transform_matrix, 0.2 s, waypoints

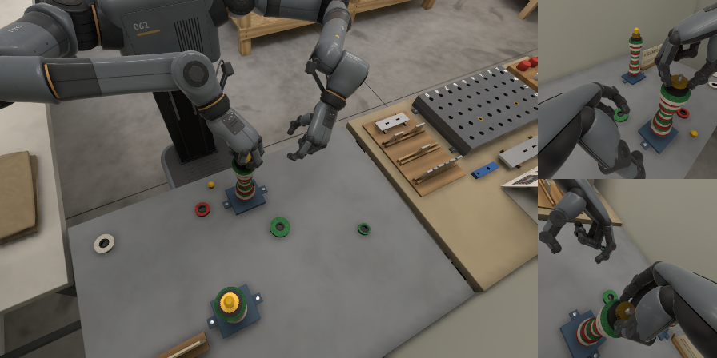R 535 38 1024, 0 0 -100, 89 46 -1, 26, tips 16 25 123, 25 67 125, 6 68 125, -13 42 57. L 533 173 992, -29 -49 -82, -91 40 9, 39, tips 17 -8 116, 27 -84 117, 6 -43 75, -13 -40 66. Camera 872 -102 1555, -42 27 -87, 45 89 6
right matrix: -0.457 0.889 -0.004 0.535 0.889 0.457 -0.005 0.038 -0.002 -0.005 -1.000 1.024; gripper: 0.026; thumb: 0.016 0.025 0.123; index: 0.025 0.067 0.125; middle: 0.006 0.068 0.125; ring: -0.013 0.042 0.057
left matrix: -0.285 -0.912 -0.294 0.533 -0.772 0.400 -0.494 0.173 0.568 0.086 -0.818 0.992; gripper: 0.039; thumb: 0.017 -0.008 0.116; index: 0.027 -0.084 0.117; middle: 0.006 -0.043 0.075; ring: -0.013 -0.040 0.066

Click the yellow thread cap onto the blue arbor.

right matrix: -0.030 1.000 0.003 0.536 1.000 0.030 0.000 0.038 0.000 0.003 -1.000 1.025; gripper: 0.011; thumb: 0.017 0.037 0.120; index: 0.024 0.060 0.123; middle: 0.006 0.062 0.123
left matrix: -0.285 -0.913 -0.293 0.533 -0.772 0.400 -0.494 0.173 0.568 0.086 -0.819 0.992; gripper: 0.038; ring: -0.013 -0.040 0.067
